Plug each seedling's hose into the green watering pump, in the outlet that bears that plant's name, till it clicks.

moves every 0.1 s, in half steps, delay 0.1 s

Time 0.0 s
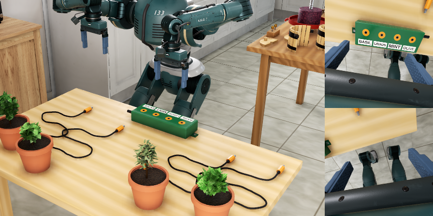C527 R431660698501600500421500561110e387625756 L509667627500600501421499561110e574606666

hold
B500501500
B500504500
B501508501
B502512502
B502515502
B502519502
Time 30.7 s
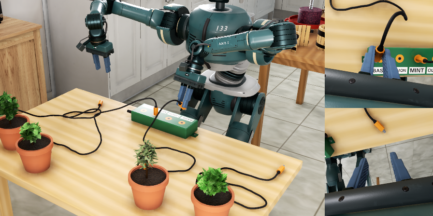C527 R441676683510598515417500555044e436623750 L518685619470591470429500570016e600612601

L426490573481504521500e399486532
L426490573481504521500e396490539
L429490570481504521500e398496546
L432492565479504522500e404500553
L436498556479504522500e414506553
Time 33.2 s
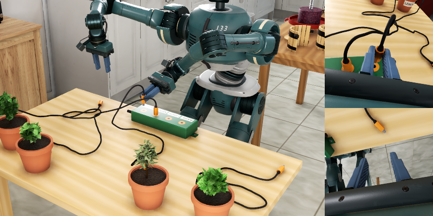C527 R441676683510598514417500555044e436623750 L483693649430541441435499576016e546627625

L502526501502500500500e504542484
L500526500e503534489
L500518500502502500500e501518496
L500516502e501516496
L500518500501500498500e504526493
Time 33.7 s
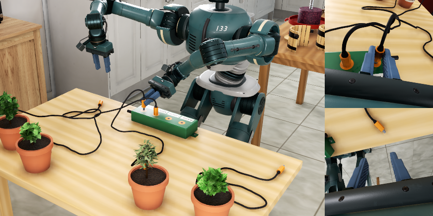C527 R441676683510598514417500555044e436623750 L484698649430541442436498576016e547634623

L498524500e504534493
L500528500503500495500e504532493
L500530500505500495500e502524493
L500538500506500492500e501514496
L500540500
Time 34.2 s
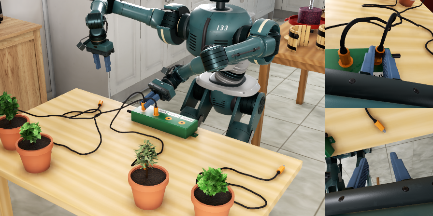C527 R441676683510599514417500555044e436623750 L483702649430541441435498576016e548640621

L500532500506502492500
L500524500506502492500
L500514500505502495500
L500506502503502497500
L500498502501502498500
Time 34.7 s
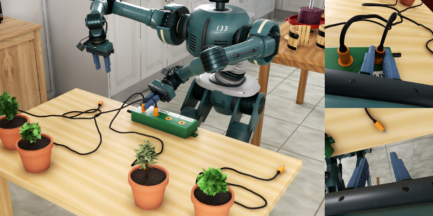C527 R441676683510598514417500555044e436623750 L483702649430541441435498576016e547641621

hold
L502498501500500500500
hold
hold
L500498502500500500516
hold
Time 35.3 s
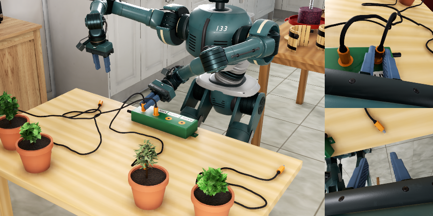C527 R441676683510598514417500555044e436623750 L483702649430541442435498576016e548641621

hold
hold
hold
hold
R498516499504492499500 L510490508505498495500
R493534498507484496500 L521478517510496489500
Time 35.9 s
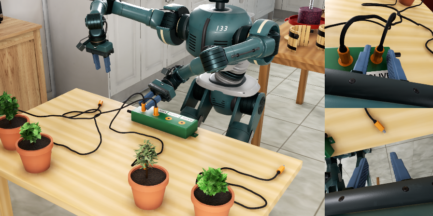C527 R441677683510598515416500555044e436623750 L484702649430542442435498576032e548641621

R490554494511478493500 L523458517514494484500e510466491
R488568493513472493500 L521438511515492480500
R488580493513470495500 L533426494517492479500
R488582493516470496500 L551428473520492481512
R490570494516470496500 L571448455520492481500
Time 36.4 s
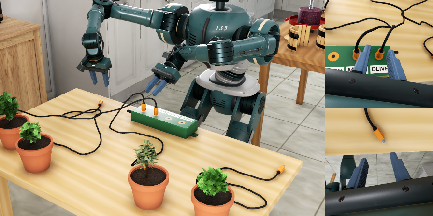C527 R438694681510595528406500534044e435626741 L492687650442561446431499572032e553632617

R493556498514470497500 L585472443518492481500e594478441
R496542499510476498500e498524469 L592488440518492481500e606486444
R498528499508482498500e498522478 L593494437520492481500e619492449
R500514500 L594496439520492481500e627496455
L596496439520492481500e634502466
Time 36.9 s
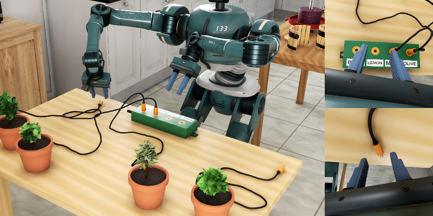C527 R436706681505591540401501512044e434632730 L515680635458579455426499567044e580627601

R500498500500500502500 L596496439520492481500e635506480
L594498439522492482500e635508495
R500500500 L594496439522492482500
L594494439520492482500
L594496439520492482500
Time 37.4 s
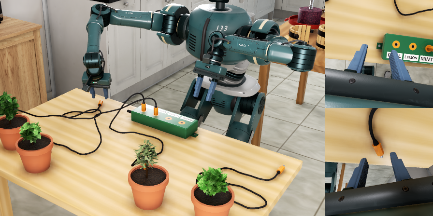C527 R436706681505591541401500512044e434631729 L541679618475592470421499562044e617629597

L592496440522492482500
L587496445522494482500
L576496452520494482500
L559498462517494485500
L541498473512496491500
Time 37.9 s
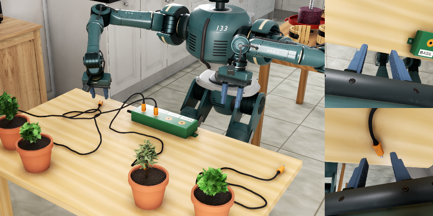C527 R436706681505591541401500512044e434632729 L564677603492599488418500557044e642633605

L523498486507498494500
hold
hold
hold
R500514500
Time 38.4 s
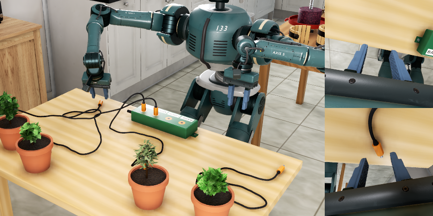C527 R436706681505591541401500512044e434632729 L568677600495600493417500556044e645634606

R500530500
R499536502
R498534500
R500528500
R502518500
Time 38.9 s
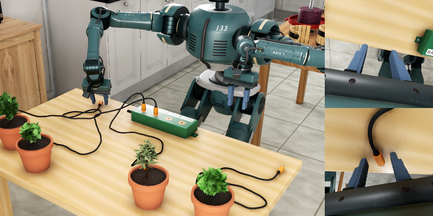C527 R436714681505591541401500512044e434634728 L568677601495600493417500556044e645634606

R500508500
hold
hold
R500504500500500500460
R500504500500500500460
R498504500500500500460
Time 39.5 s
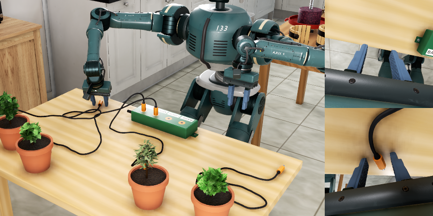C527 R436715681505591541401500512043e434635727 L568677601495600493417500556044e645634606

R496504501499500502466
hold
hold
hold
hold
R496488501492502502500
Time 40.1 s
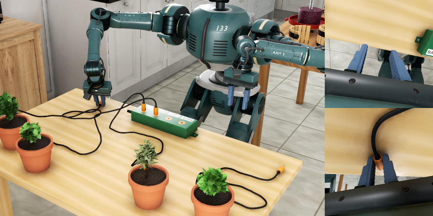C527 R437715681505591540401500511016e434635727 L568677601495600493417500556044e645634606

R498470500482504502500
R503446497470506503500 L500500500
R509430494466508504500
R523420484464508505500
R541418473464508505500
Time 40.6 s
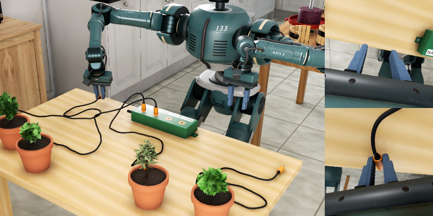C527 R437705680503598521401500516016e433632741 L568677600495600493417500556044e645634606

R561430462464508505500
R577450454464508505500e504484516
R586470447465508507500e501482496
R590482446463508507500e501486479
R591486446463506507500
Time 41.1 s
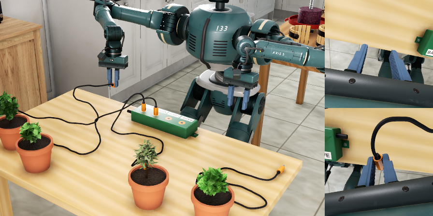C527 R454689669496599487403499523016e435629748 L568677600495600493417500556044e645634606

R593486445463506507500
R593488445465508507500
R591488444465508507500
R589488444465508509500e516476391
R590488446464508511500e530476373
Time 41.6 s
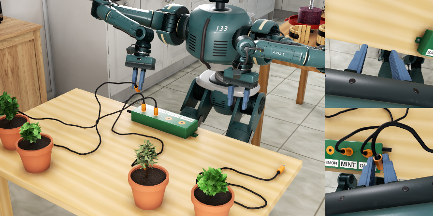C527 R479685654486589456405500530016e435624731 L568677600495600493417500556044e645634606

R590490446464508511500
R587492443464508511500
R578500443466508511500
R565510448466508513500
R543524456464508513500
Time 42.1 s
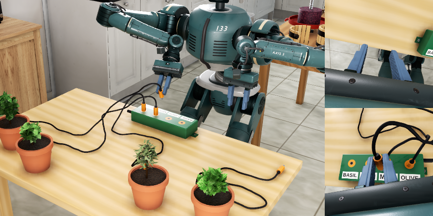C527 R502683639472567431407500538016e449623694 L568677600495600493417500556044e645634606

R522532465464506513500e568526425
R505530480472504511500e559504448
R497520488480504509500e547496465
R497510495489502505500e527496483 L500500500e502494501
hold
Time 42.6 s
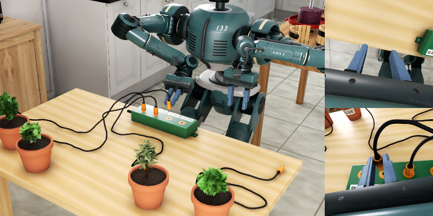C527 R508690631461542418410501543016e465628675 L568677600495600493417500556044e645634606

hold
hold
R500518500500500502500e518500489
R500534500499500504500e534502479
R500530500e527504483
